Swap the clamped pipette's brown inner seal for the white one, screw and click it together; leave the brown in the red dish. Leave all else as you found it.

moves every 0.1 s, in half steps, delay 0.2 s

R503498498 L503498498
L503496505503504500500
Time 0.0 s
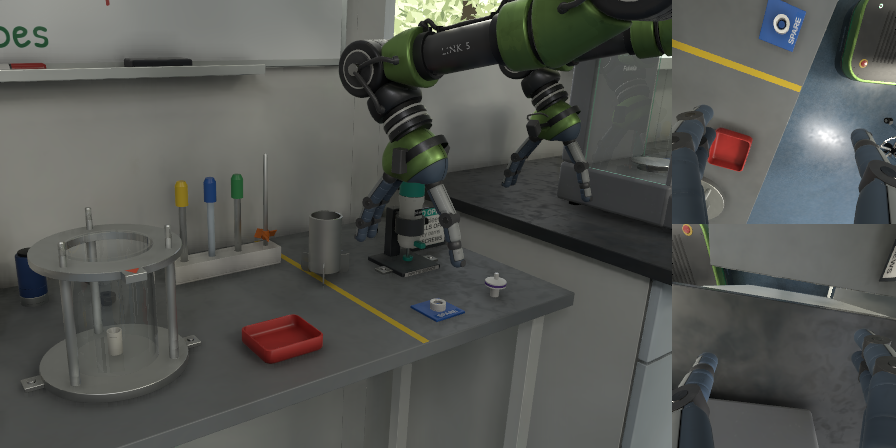C518 R599573544500600500424500565126t500425646i512574647m488574647e648487503 L528573460500600500576500435126t500575645i512426647m488426647e577487419

L502492516508512501500
L502488530512524504500
L503484542518534505500
L505480548521540505500
L507480551521542505500
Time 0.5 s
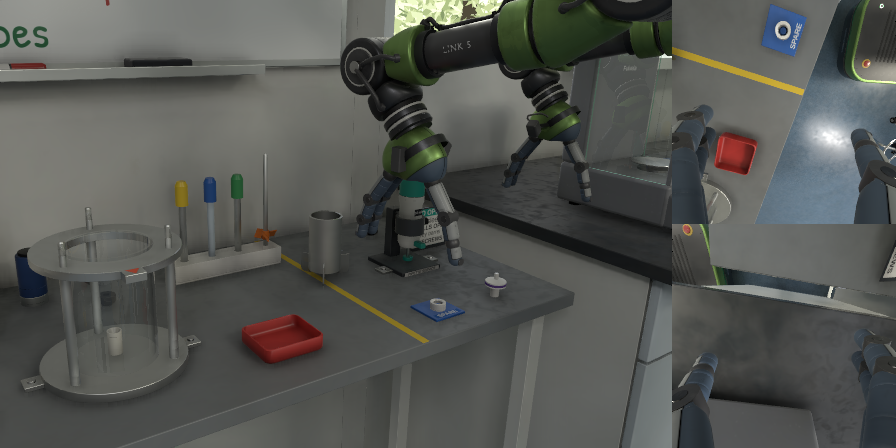C518 R599573544500600500424500565126t500425646i512574647m488574647e648487503 L528572464499600505571504429126t500575645i512426647m488426647e578487419

L510478552520542503500
L511476551518544505500
L513474550518544505500
L513474547518546505500
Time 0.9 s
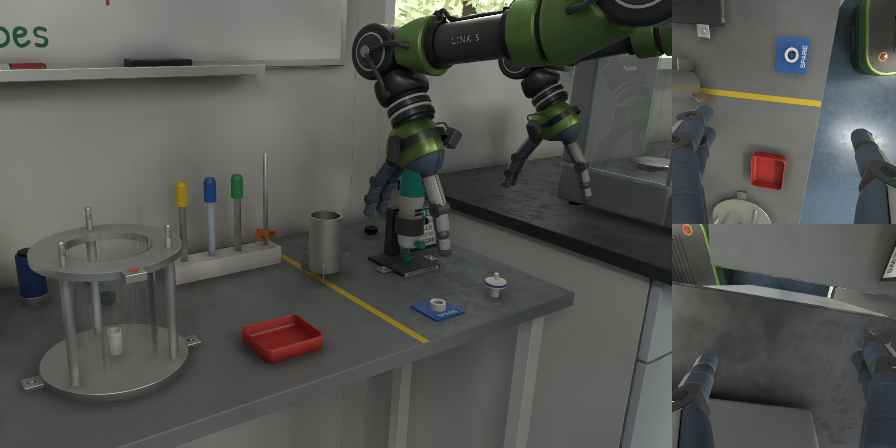C518 R599573544500600500424500565126t500425646i512574647m488574647e648487503 L528569472500599516552514416126t500575645i512426647m488426647e581488421

L515474546516546506500
L517474545515546504500
L519472541513546505500
L519472538513546505500
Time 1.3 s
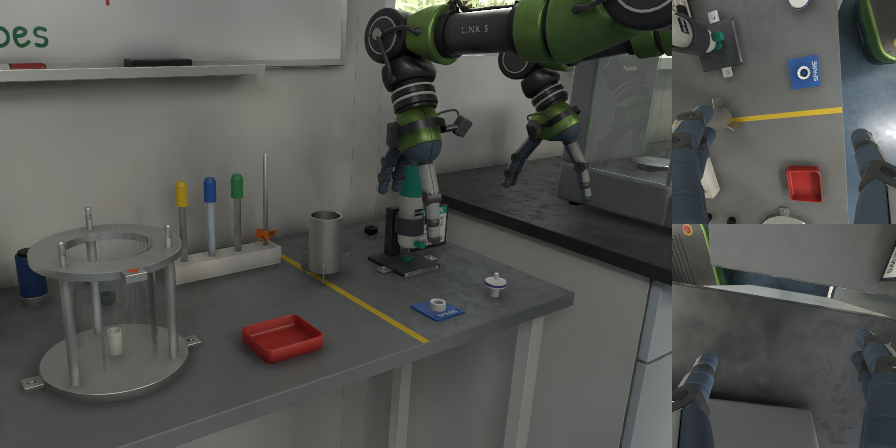C518 R599573544500600500424500565126t500425646i512574647m488574647e648487503 L530566480502597524531523408126t500575645i512426647m488426647e583489421

L521472537512546506500
L523472535509546506500
L521470534509546506500
L522470531509548506500t500499500i500501500m500501500
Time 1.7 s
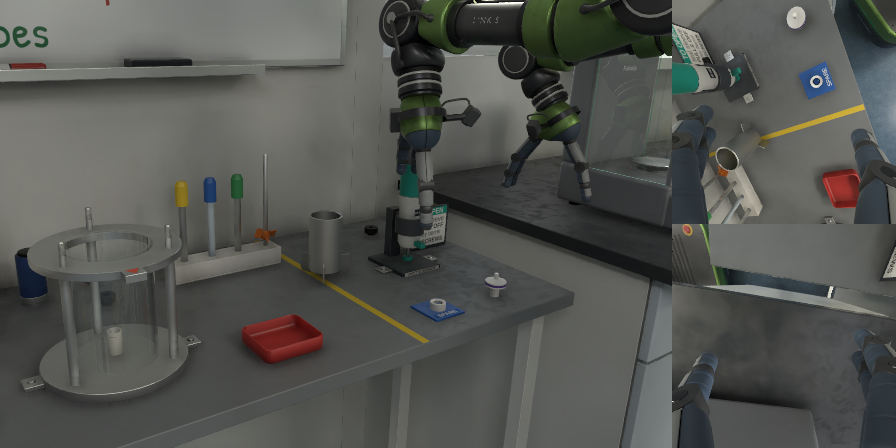C518 R599573544500600500424500565126t500425646i512574647m488574647e648487503 L533561488507595531502531405126t500575645i512426647m488426647e586491423

L522470528507548507500t500491500i500509500m500509500
L524470527506548508500t500488500i500512500m500512500
L524472524503546508500t500489500i500511500m500511500
L525470522503546508500t500489500i500511500m500511500
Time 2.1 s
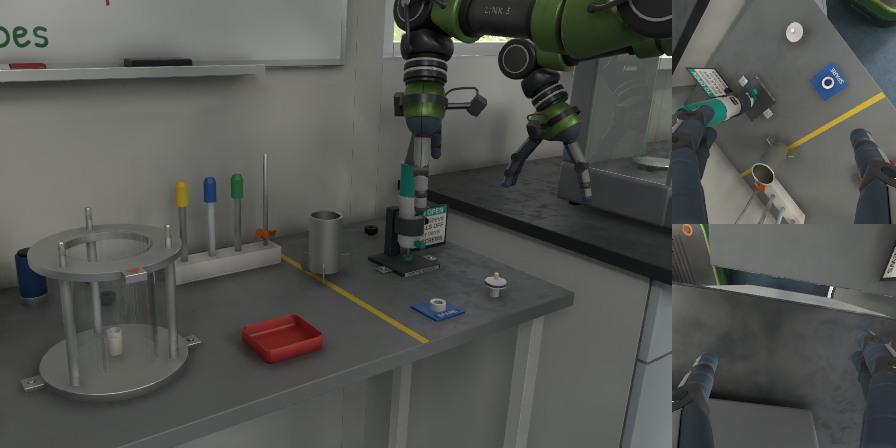C518 R599573544500600500424500565126t500425646i512574647m488574647e648487503 L537556493512594533476535409122t500570646i512431647m488431647e589491424

L524470520503546508500t500489500i500511500m500511500
L524470517503548508500t500489500i500511500m500511500
L523470516501548509500t500489500i500511500m500511500
L522470514500548510500t500498500i500499500m500499500
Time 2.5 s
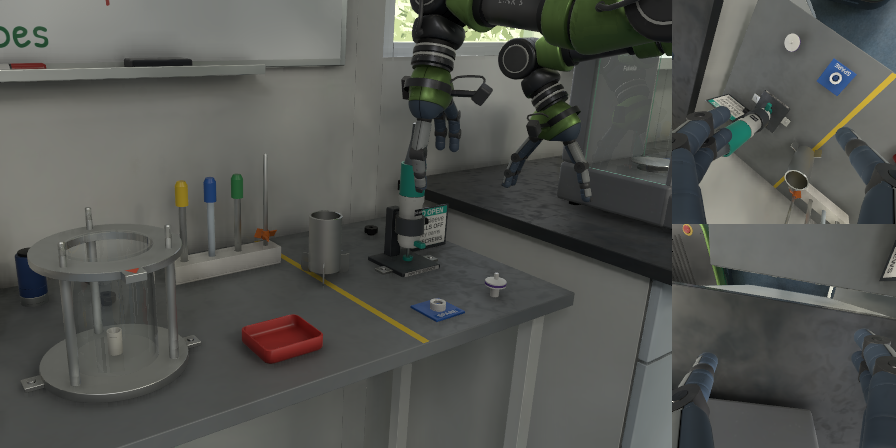C518 R599573544500600500424500565126t500425646i512574647m488574647e648487503 L540552497516594530454535418097t500558646i512444647m488444647e591492424

L522468511498546511500t500487500i500510500m500510500
L521468509496546512500t500497500i500504500m500504500
L520470508495546511500t500496500i500504500m500504500
L520470508495546511500t500491499i500506500m500506500
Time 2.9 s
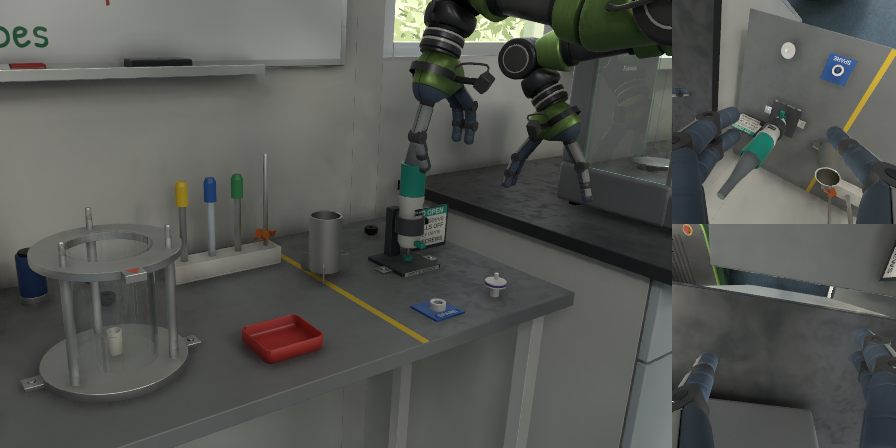C518 R599573544500600500424500565126t500425646i512574647m488574647e648487503 L544547500519595526432532434081t500549646i512451647m488451647e594493425

L518468505494546512500t500475495i500518498m500518498
L518468505493546515500t500492499i500507499m500507499
L516466501493546515500t500509501i500496500m500496500
L516466501492544516500t500516502
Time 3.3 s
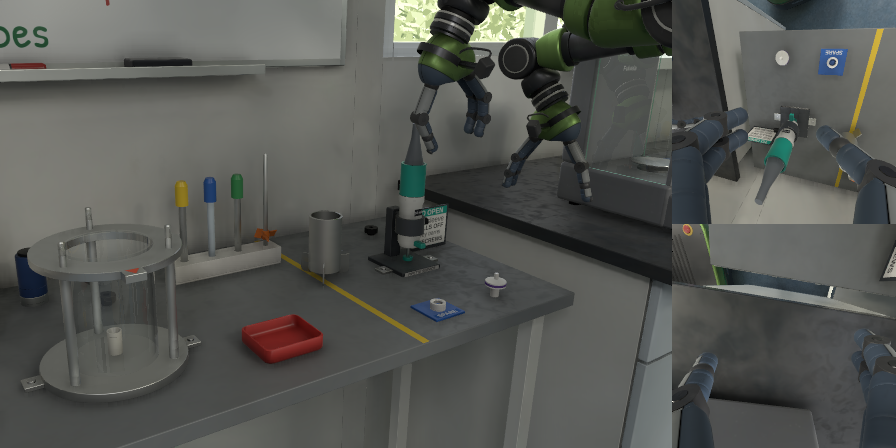C518 R600573544500600500424500565126t500425646i512574647m488574647e648487503 L547542501518597517413524456048t500530644i512465646m488465646e597494426

L513464501490544514500
L512464499489544515500
L509466499489540515500
L508470497490534514500t500501500
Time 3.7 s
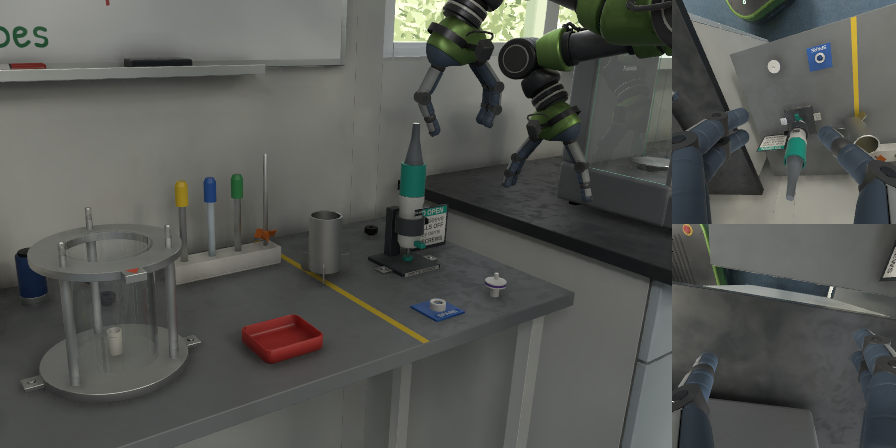C518 R600573544500600500424500565126t500425646i512574647m488574647e648487503 L549537502514599509404516476068t500543646i512458647m488458647e600495426

L505478497494524512500
hold
hold
hold
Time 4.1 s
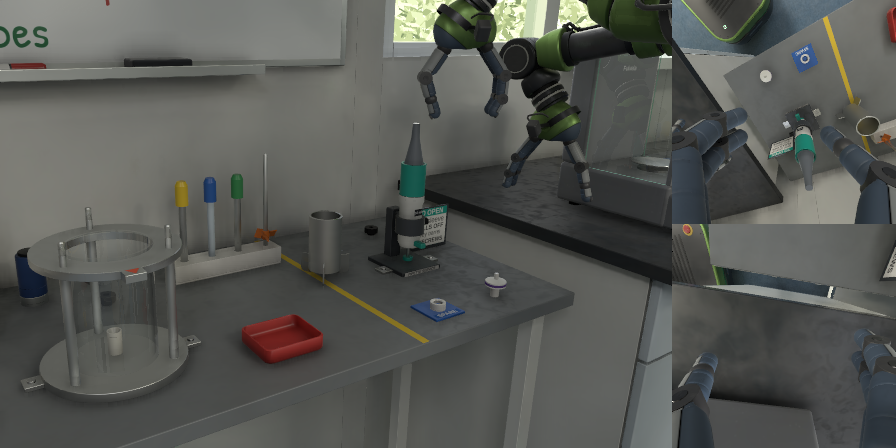C518 R600573544500600500424500565126t500425646i512574647m488574647e648487503 L550532501506600501400506497070t500544646i512457647m488457647e602496426

L500498497
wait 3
R502496496 L502496496
hold
hold
L502498496
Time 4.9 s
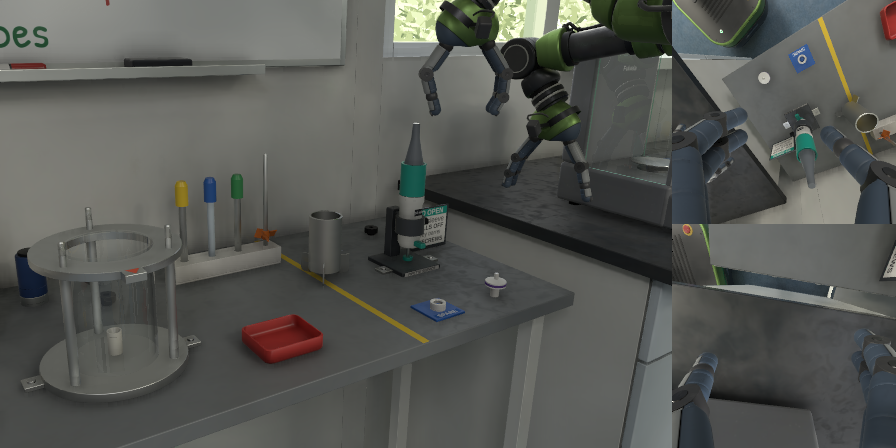C518 R600573544500600500424500565126t500425646i512574647m488574647e648487503 L550532501506600500400506498070t500544646i512457647m488457647e602496426

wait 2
B501501499
B504507493
B510518481
B517531468
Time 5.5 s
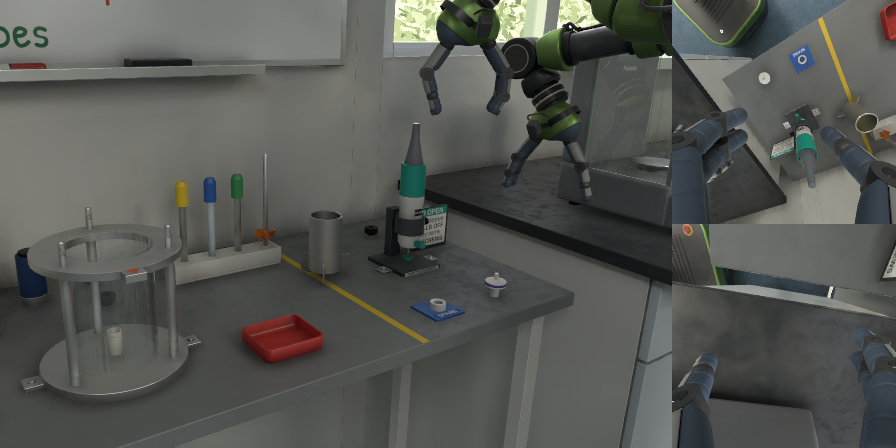C518 R600573544500600500424500565126t500425646i512574647m488574647e648487503 L550532501506600500400506498070t500544646i512457647m488457647e601496426

B523542458
B528549451
B531553445
B532555443
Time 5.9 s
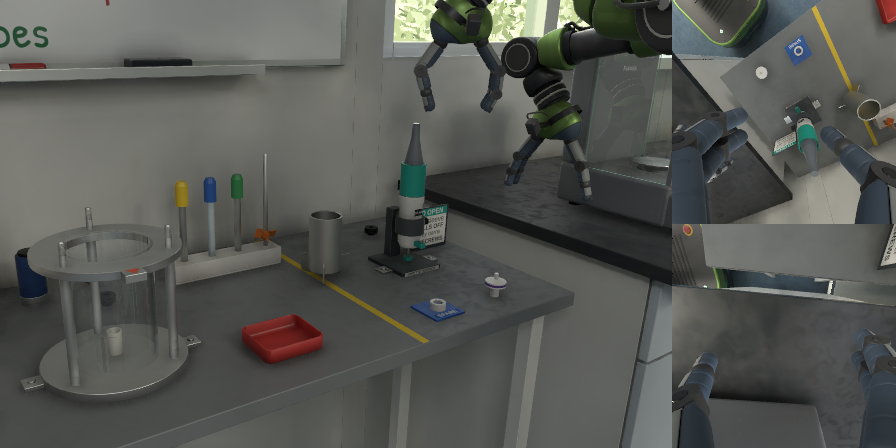C518 R600573546500600500430500571126t500425646i512574647m488574647e643486501 L548531507505600500400505506070t500544646i512457647m488457647e592496427

B531553444
B528548449
B524540457
B518531468
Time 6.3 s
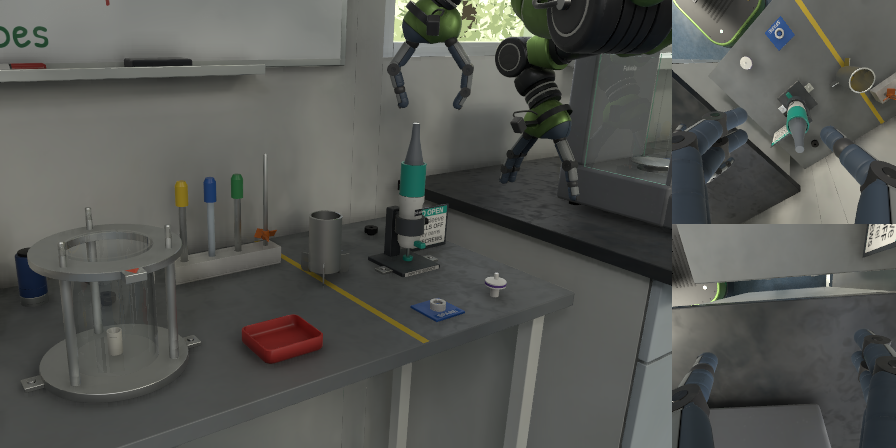C518 R597573549500600500444500583126t500425646i512574647m488574647e633487496 L538532520506600499403506524070t500544646i512457647m488457647e567496435

B511520480
hold
hold
hold
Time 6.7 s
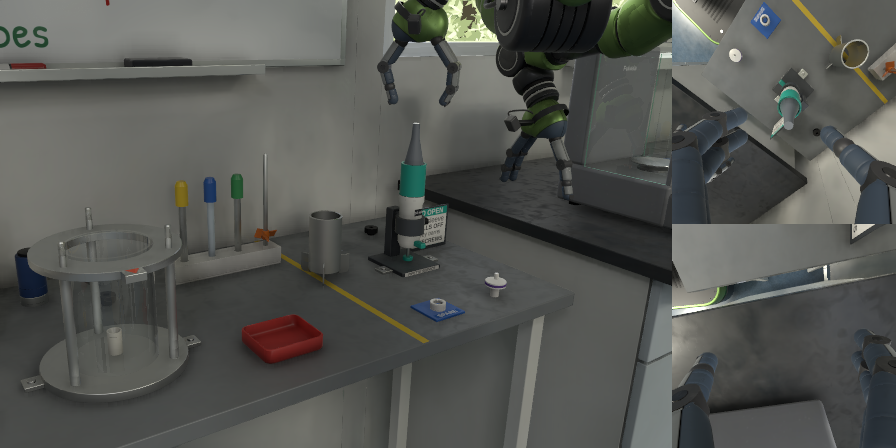C518 R597573551500600500451500587126t500425646i512574647m488574647e629487495 L536532527506600498405506532070t500544646i512457647m488457647e560496439

hold
hold
hold
hold
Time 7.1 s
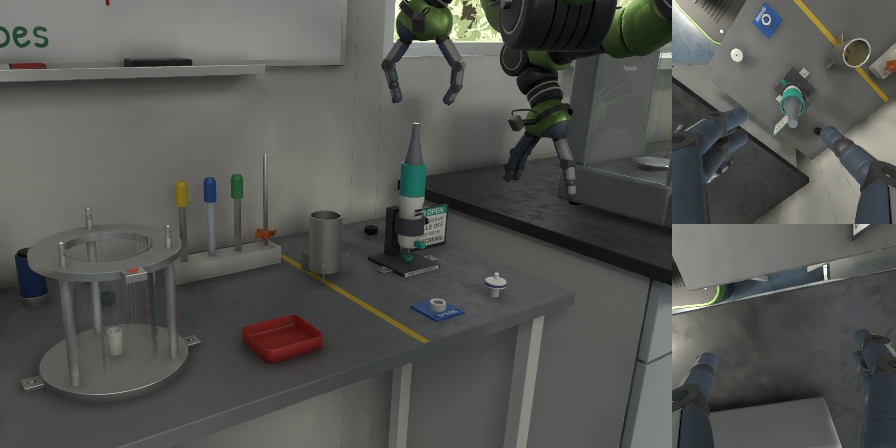C518 R599573551500600500451500587126t500425646i512574647m488574647e629487495 L538531527505600499405505532070t500544646i512457647m488457647e560496438

hold
hold
hold
hold
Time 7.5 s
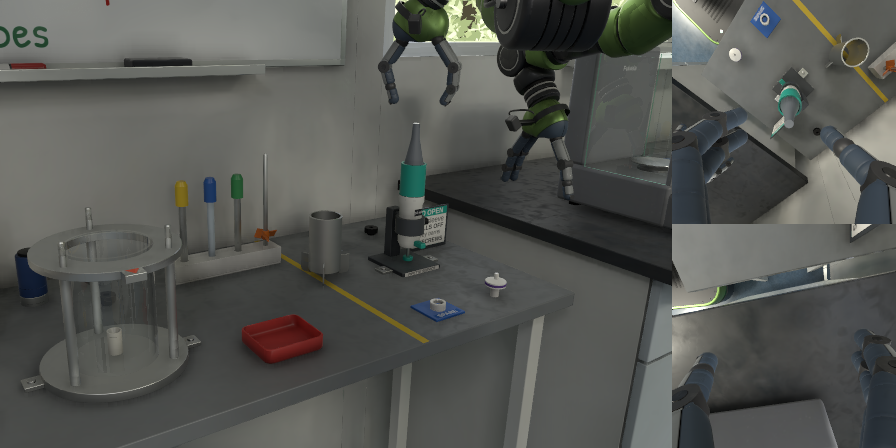C518 R597573551500600500451500587126t500425646i512574647m488574647e629487496 L536532527506600498405506532070t500544646i512457647m488457647e560496439

hold
hold
L498522504t500495500i500505500m500505500
L497548510
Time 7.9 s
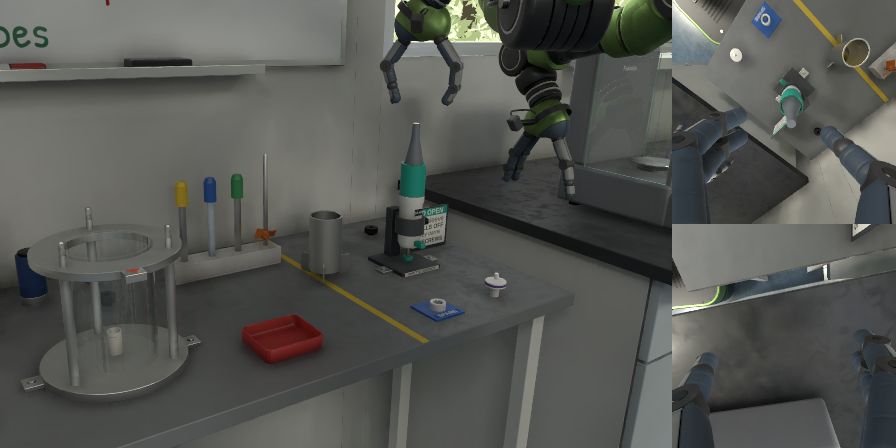C518 R598573551500600500451500587126t500425646i512574647m488574647e629487495 L537532527505600498405506532070t500544646i512457647m488457647e560496439

L496580515t500495500i500505500m500505500
L495598518t500495500i500504500m500504500
L496606515t500483497i500513498m500513498
L497604510t500493499i500505499m500505499
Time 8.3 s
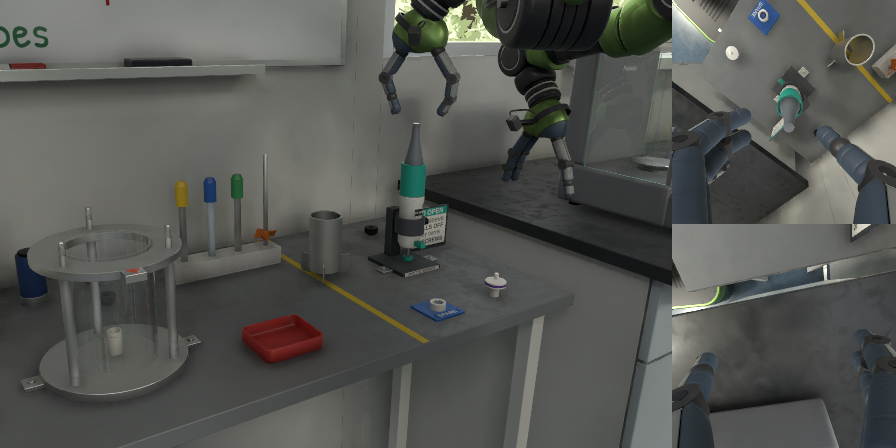C518 R598573551500600500451500587126t500425646i512574647m488574647e629487495 L536538529505600498405506532061t500540646i512461647m488461647e560495439

L498590501t500503500i500498500m500498500
L499570498
L500552497
L500536497
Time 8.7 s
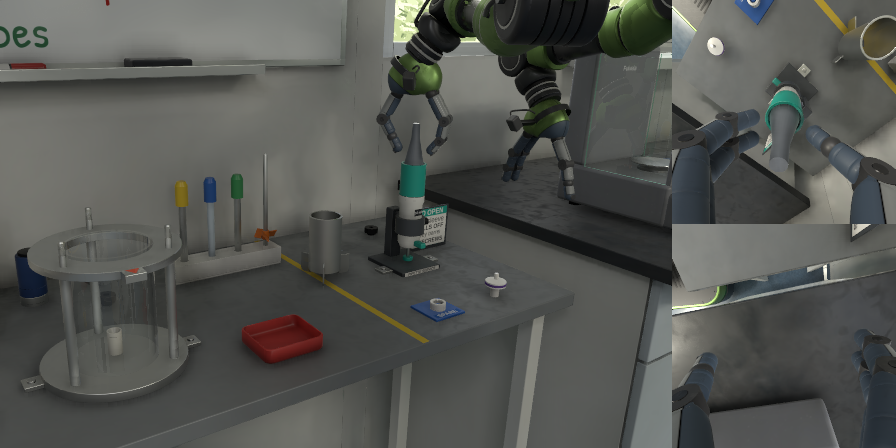C518 R598573551500600500451500587126t500425646i512574647m488574647e629487495 L536557531505600498405506532050t500534645i512466646m488466646e559494440

L500522497
hold
hold
hold
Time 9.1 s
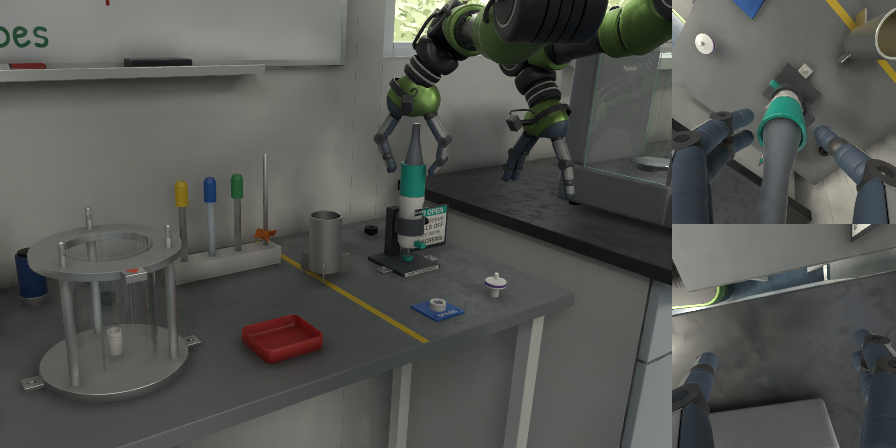C518 R598573551500600500451500587126t500425646i512574647m488574647e629487495 L536563531505600498405506532057t500538645i512463646m488463646e559494441

hold
Lt500492500i500508500m500508500
L500498497499500498500t500488500i500512500m500512500
Lt500488500i500512500m500512500
L500498497t500499500i500501500m500501500
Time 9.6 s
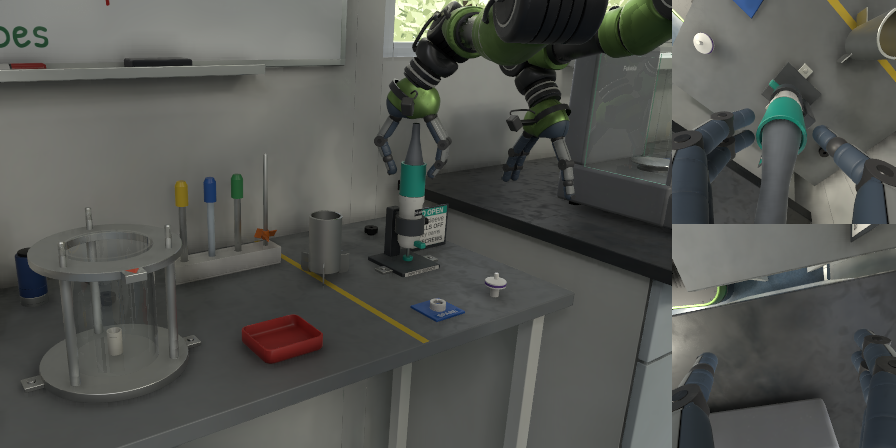C518 R598573551500600500451500587126t500425646i512574647m488574647e629487495 L536563531506600498405506532046t500532645i512469647m488469647e559494441

Lt500487496i500510497m500509497
Lt500471487i500523492m500523492
Lt500458476i500535485m500535485
hold
Lt500460477i500535485m500535485
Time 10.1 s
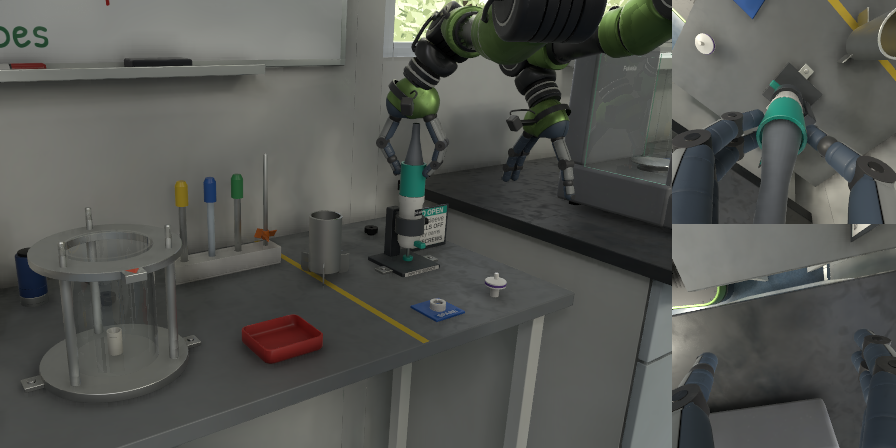C518 R598573551500600500451500587126t500425646i512574647m488574647e629487495 L536563531506600498405506532035t500526644i512474646m488474646e559494441

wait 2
L502494496
L502490496
L502486496
L502480496
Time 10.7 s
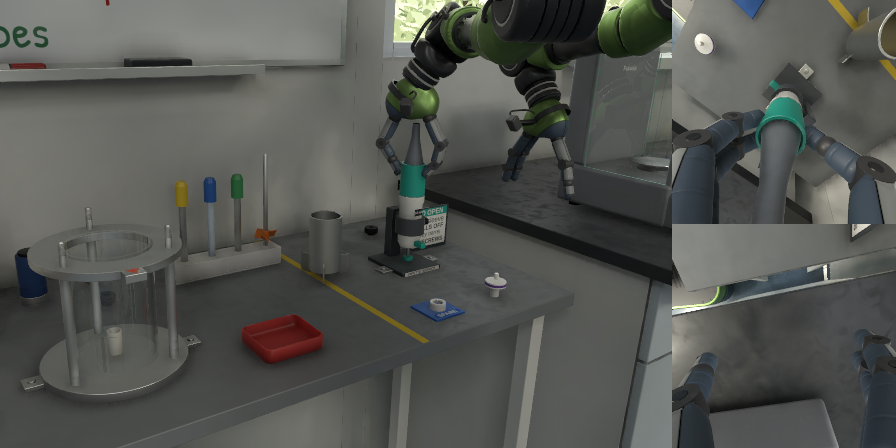C518 R598573551500600500451500587126t500425646i512574647m488574647e629487495 L536563531506600498405507532033t500525644i512474646m488474646e559494441

L502474496501500502500
L502468496
L501472494
L499468498
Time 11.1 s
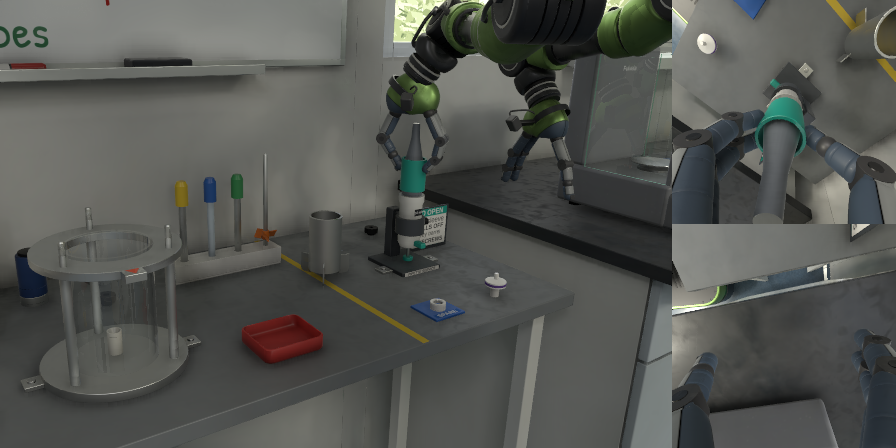C518 R598573551500600500451500587126t500425646i512574647m488574647e629487495 L536560531506600498405506532033t500525643i512474646m488474646e559494440

L499468498
L500470497
L500480497
hold
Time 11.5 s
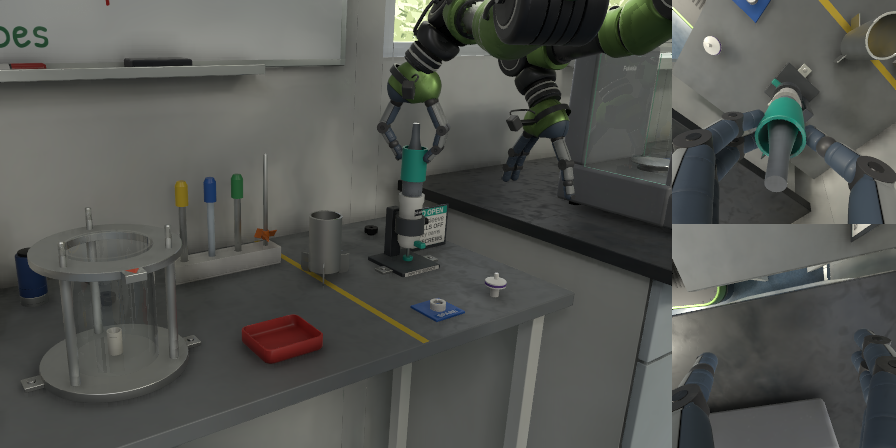C518 R598573551500600500451500587126t500425646i512574647m488574647e629487495 L536556531506600498405506532033t500525643i512474646m488474646e559494440

hold
hold
hold
L500480497
L500458497
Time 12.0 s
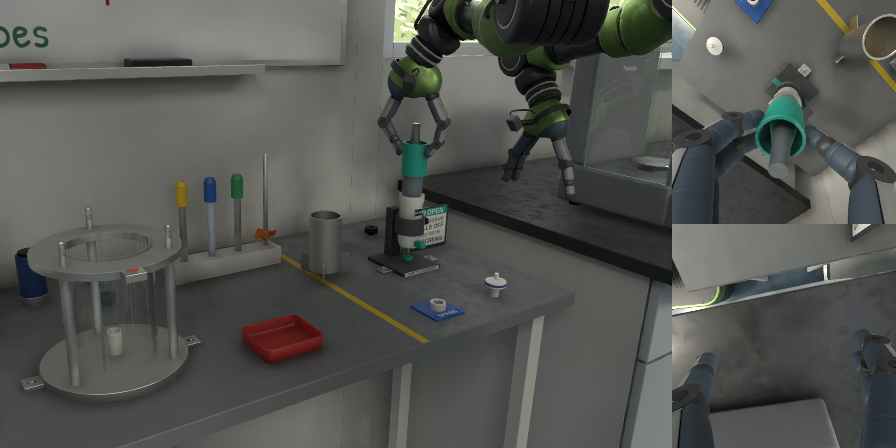C518 R598573551500600500451500587126t500425646i512574647m488574647e629487495 L536555531506600498405506532033t500525643i512474646m488474646e559494440

L500430497
L499412496
L499402496
L499398496
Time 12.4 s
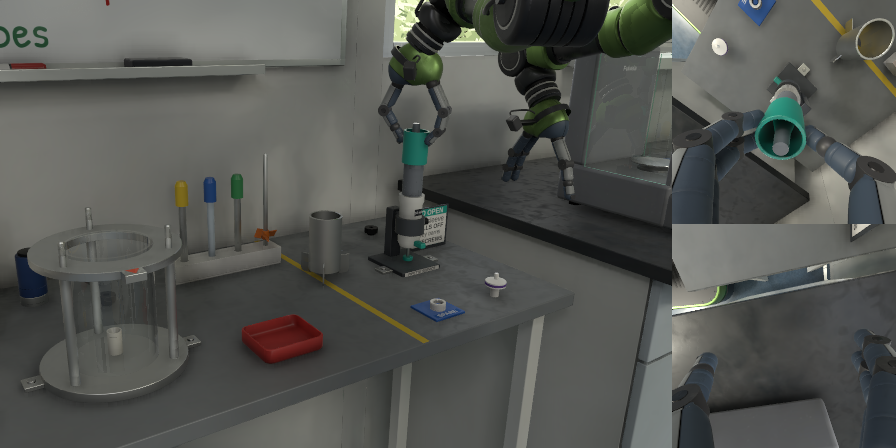C518 R598573551500600500451500587126t500425646i512574647m488574647e629487495 L536548531506600498405506532033t500525643i512474646m488474646e559495440

L498398494
L496402488
L487416460499494498500
L477434428499490498500
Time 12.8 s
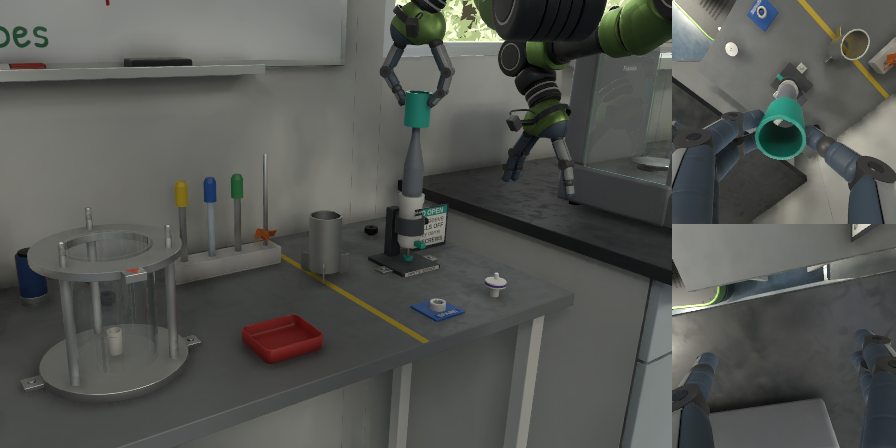C518 R598573551500600500451500587126t500425646i512574647m488574647e629487495 L536529531506600498405506532033t500525643i512474646m488474646e559493442

L466458397499484498500
L460478377500482500500
L456492367500480500500t500461479
L456500365500478500500
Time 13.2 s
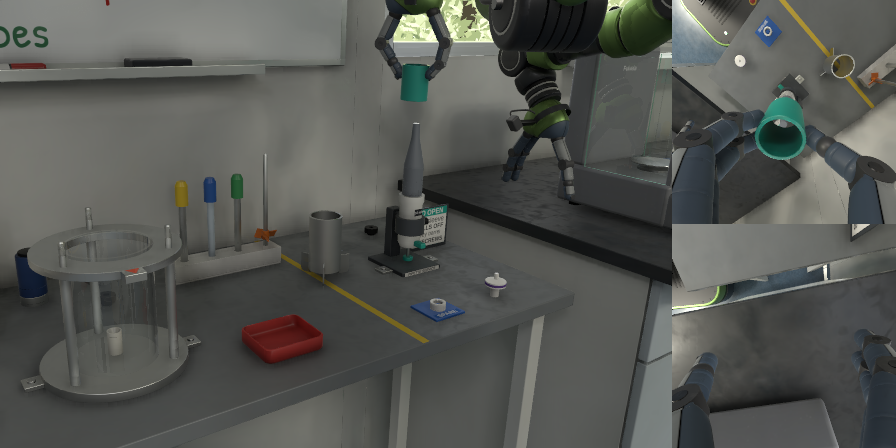C518 R598573551500600500451500587126t500425646i512574647m488574647e629487495 L531521517506600499403506525033t500525643i512474646m488474646e558498435

L456504365499478498500
L457510366497478500500
L457522369497478500500
L459538375497476500500
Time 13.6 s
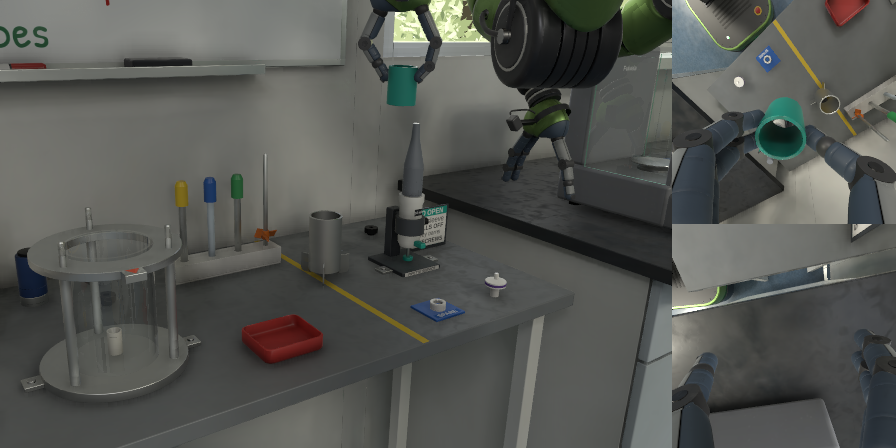C518 R598573551500600500451500587126t500425646i512574647m488574647e629487495 L525521498507600500401507515033t500525644i512474646m488474646e557504423

L464556386497478500500
L470570401499482498500
L478580423500488500500
L481586442
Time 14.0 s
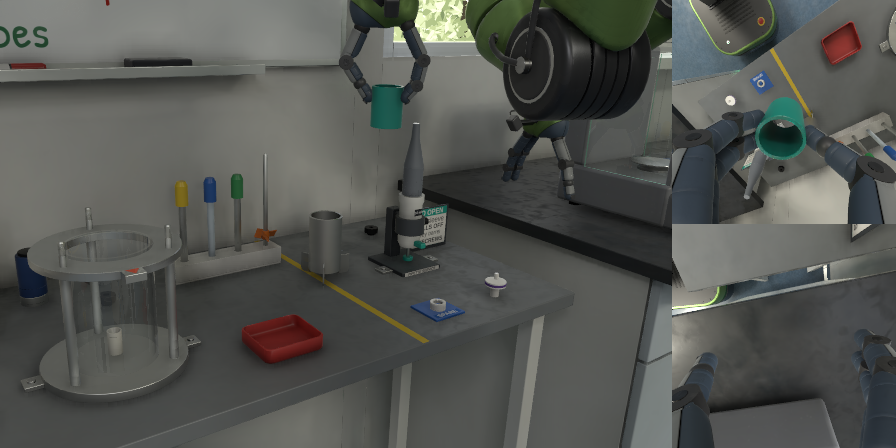C518 R598573551500600500451500587126t500425646i512574647m488574647e629487496 L518529477508600500400508501033t500525644i512474646m488474646e558511404

L487592458
L491594470
L495596479
L497598485
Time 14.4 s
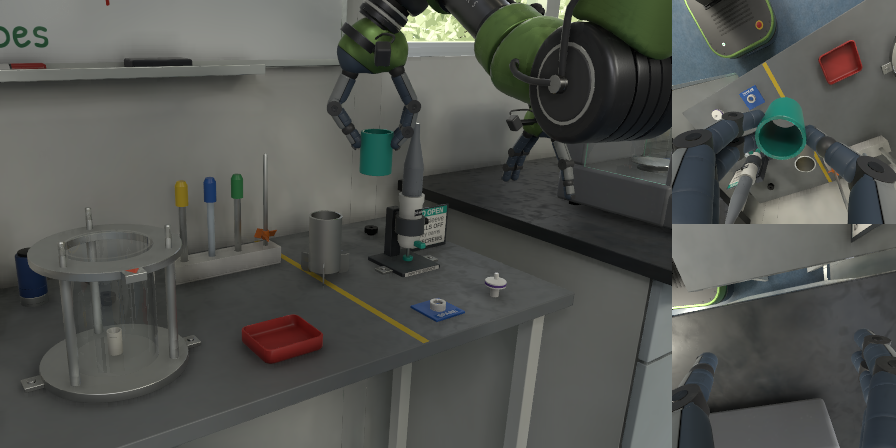C518 R598573551500600500451500587126t500425646i512574647m488574647e629486496 L515542469508600500400508498033t500525644i512474646m488474646e561513395

L499600491i500536484
L501600494
L502600496
L502600499
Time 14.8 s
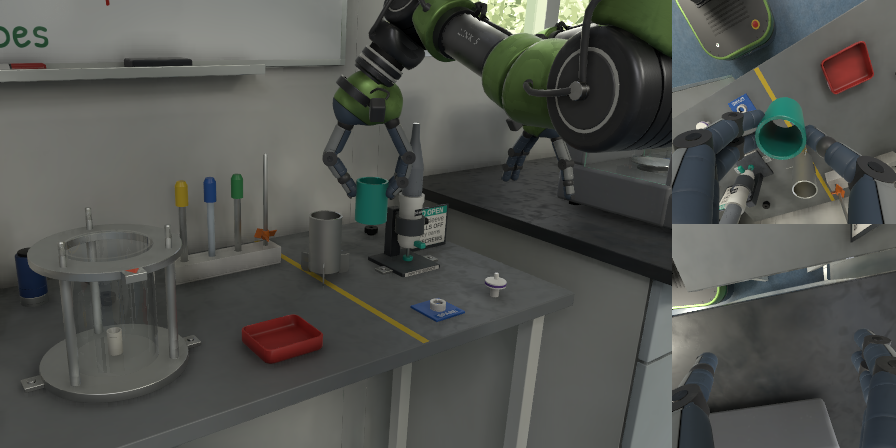C518 R598573551500600500451500587126t500425646i512574647m488574647e629486496 L514558467507600500400507498033t500525644i512474646m488474646e563514389

L502598499
L502598499
L502598499
L502596499
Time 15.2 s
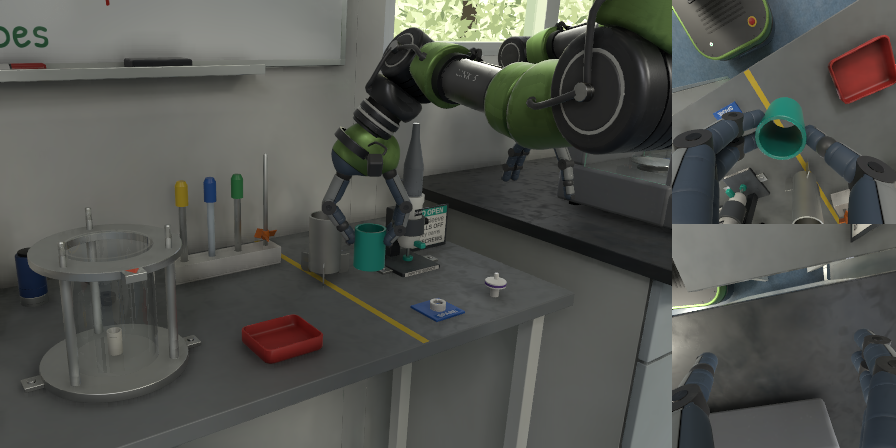C518 R598573551500600500451500587126t500425646i512574647m488574647e629486496 L514577467508600500400508498033t500525644i512474646m488474646e563514388

L500588497500500500500
L502574496
L500554497
L502534499
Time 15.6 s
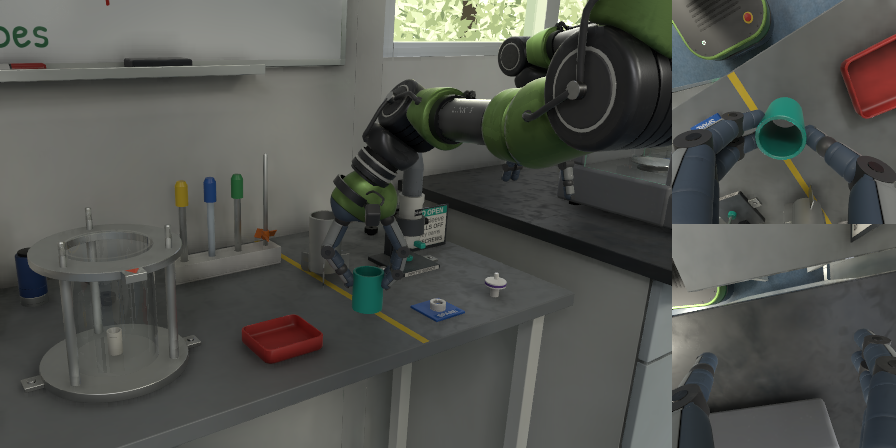C518 R598573551500600500451500587126t500425646i512574647m488574647e629486496 L514592467508600500400508498033t500525644i512474646m488474646e562513391

L502522499
L502514499
hold
hold
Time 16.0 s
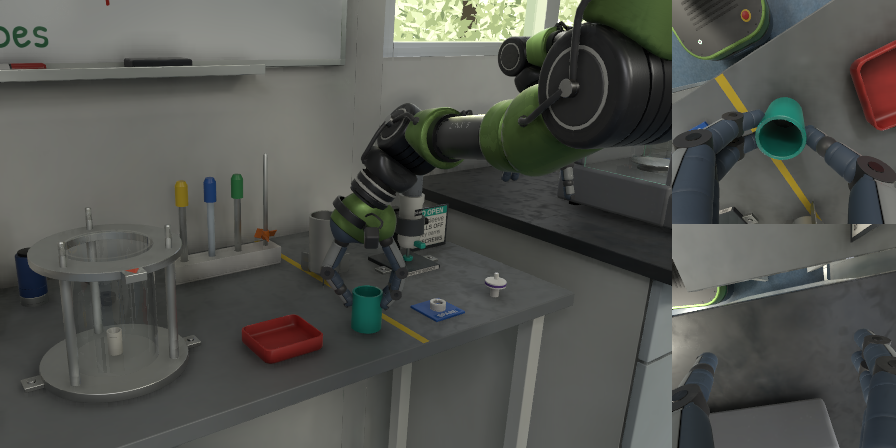C518 R598573551500600500451500587126t500425646i512574647m488574647e629486496 L514597467508600500400507498033t500525644i512474646m488474646e562513392

L500502497
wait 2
Lt500479492i500519494m500519494
Lt500501500i500501500m500501500
Lt500501500i500499500m500499500
Lt500502500i500497500m500497500
Lt500502500i500496500m500496500
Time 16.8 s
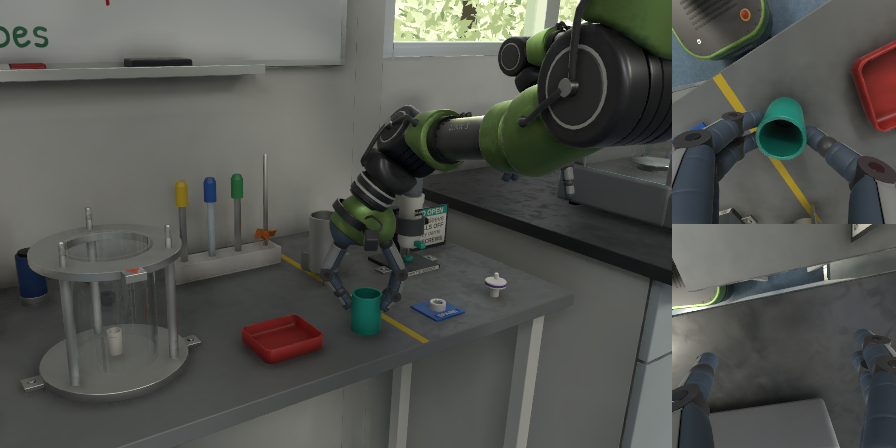C518 R598573551500600500451500587126t500425646i512574647m488574647e629486496 L514597467507600500400507498036t500527644i512473646m488474646e562513392

Lt500508500i500492500m500492500
Lt500510501i500492500m500492500
Lt500508501
Lt500504501
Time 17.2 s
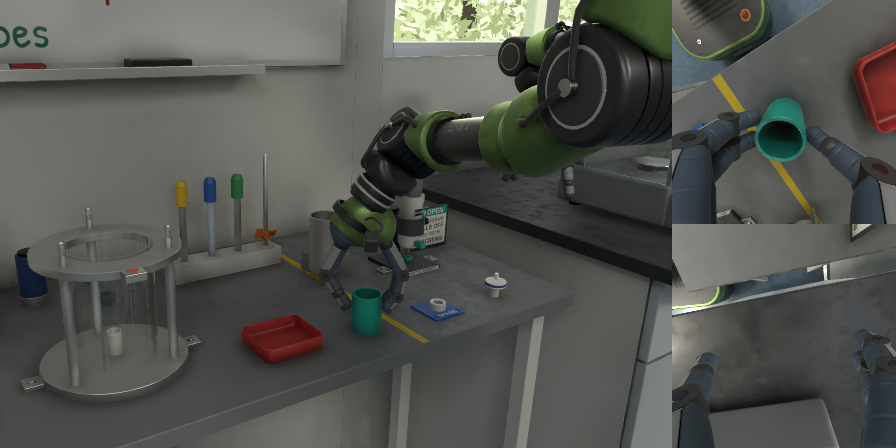C518 R597573551500600500451500587126t500425646i512574647m488574647e629486496 L514598467507600500400507498043t500530644i512469646m488469646e562513392

hold
L502486499m500499501
L502464499
L502434499
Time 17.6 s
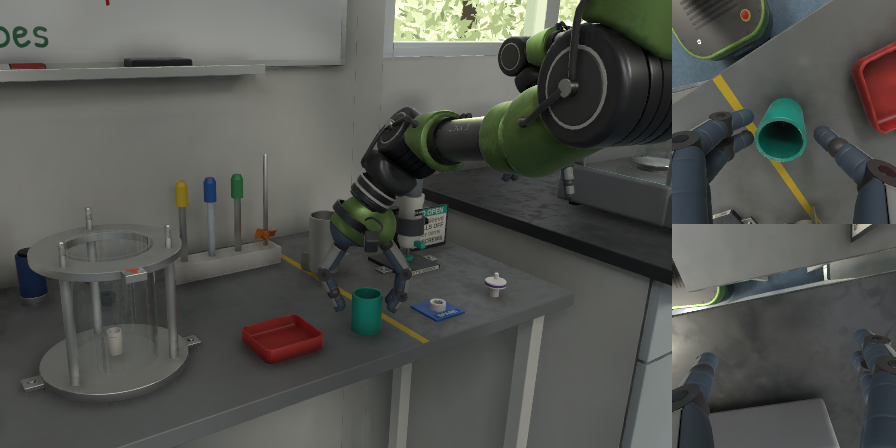C518 R598573551500600500451500587126t500425646i512574647m488574647e629486496 L514597467507600500400507498057t500538645i512463646m488463646e562513392

L500408497
L500390497
L500382497
L500380497
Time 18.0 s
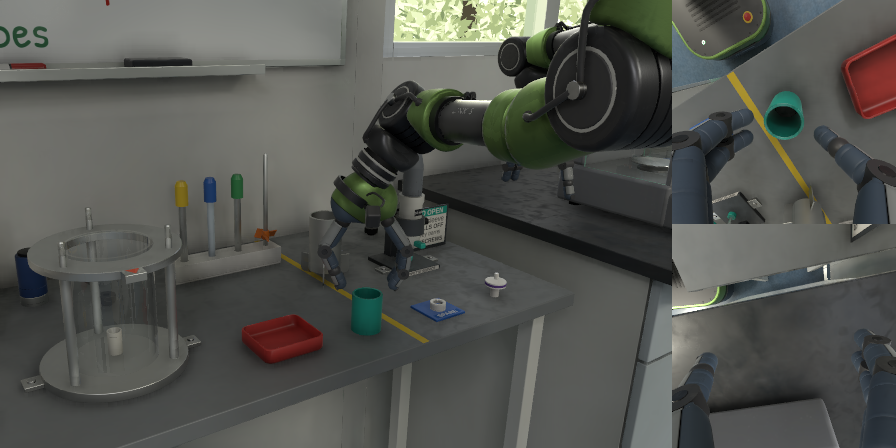C518 R598573551500600500451500587126t500425646i512574647m488574647e629486496 L514585467507600500400507498057t500538645i512463646m488463647e563514389

L500378500
L500378500
L502378503
L506380508
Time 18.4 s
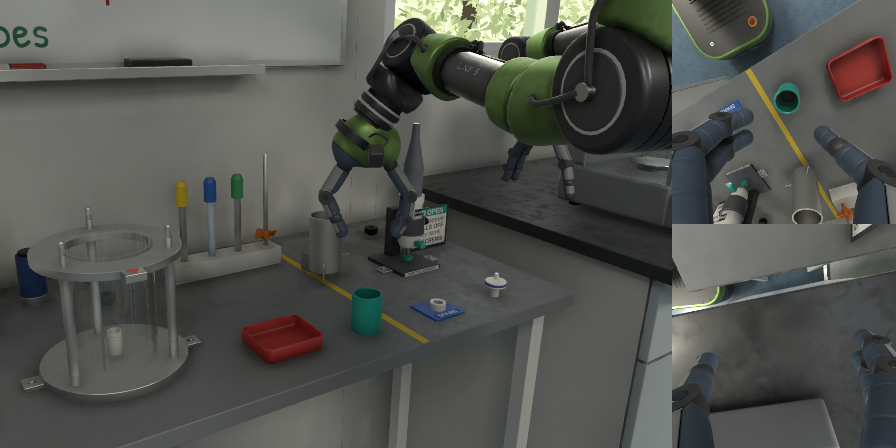C518 R598573551500600500451500587126t500425646i512574647m488574647e629486496 L514565467507600500400507498057t500538645i512463646m488463647e564514388

L508382519
L512388531t500499501i500500501m500501500
L517394545500502500500t500488498i500509499m500510498
L522406555500512500500t500497501i500503501m500503500
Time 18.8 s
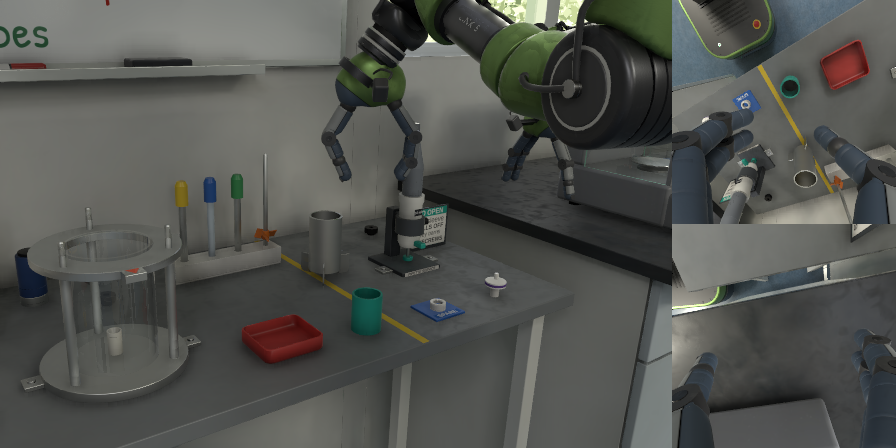C518 R598573551500600500451500587126t500425646i512574647m488574647e629486496 L515548469507600501400507498057t500538645i512463646m488463647e562513391

L523422564500528500500t500488498i500510499m500510499
L526438572500540500500t500503501i500500501m500499501
L529452580500548500500i500499500
L532464587500550500500
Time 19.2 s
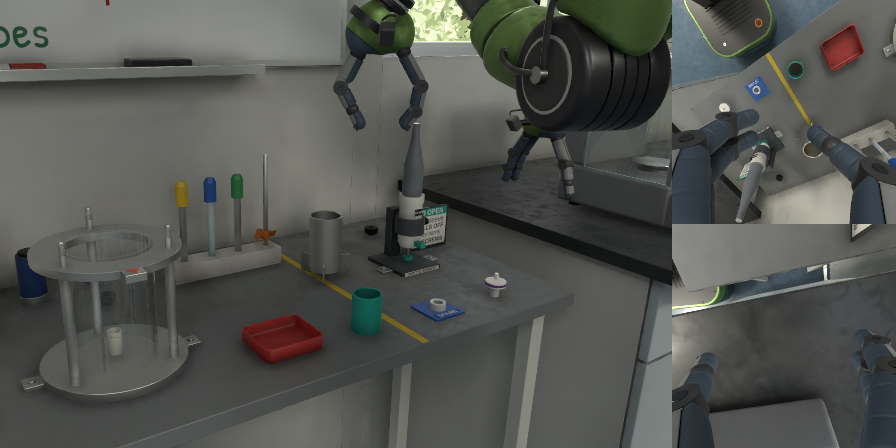C518 R597573551500600500451500587126t500425646i512574647m488574647e629486496 L519532480507600499401507510041t500528645i512470646m488471646e558511404

L535474598500550500500
L537482608501550502500
L539490614503550500500
L541496618503550500500
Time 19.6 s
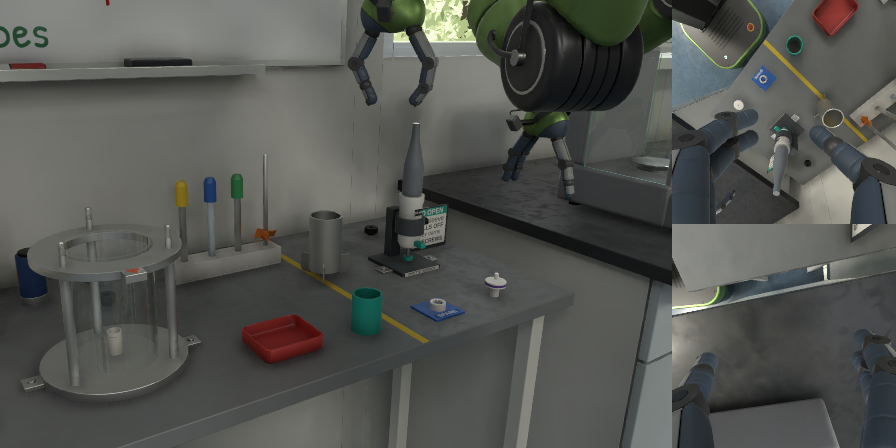C518 R598573551500600500451500587126t500425646i512574647m488574647e629487496 L524527496506600497407507537049t500534645i512467647m488468647e557508416

L542498619502550499500
L542500615503550500500
L541504610503550500500
L535520595503544500500
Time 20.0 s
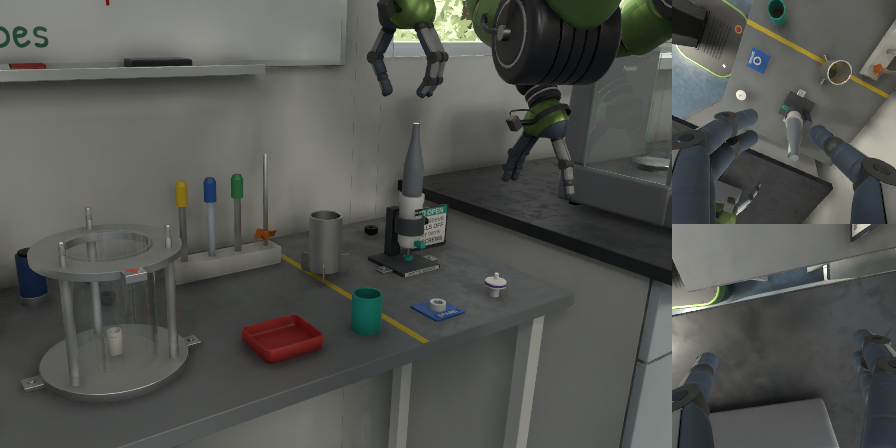C518 R598573551500600500451500587126t500425646i512574647m488574647e629487495 L530527516505600495422507562049t500534646i512467647m488468647e557502428

L527542576502532499500
L518568551502518499500
L508588526
L503602508
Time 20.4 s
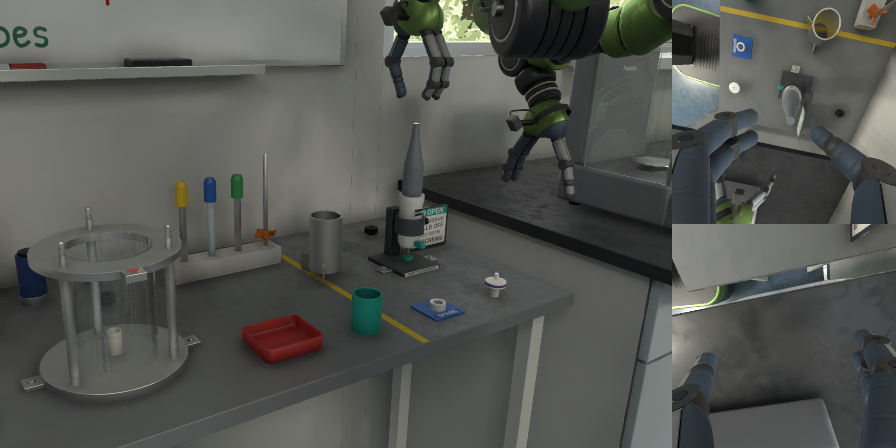C518 R598573551500600500451500587126t500425646i512574647m488574647e629487495 L535532530504600494436507577049t500534646i512467647m488468647e557497436

L502610499503502500500
L500612497
L500606497
L499590496
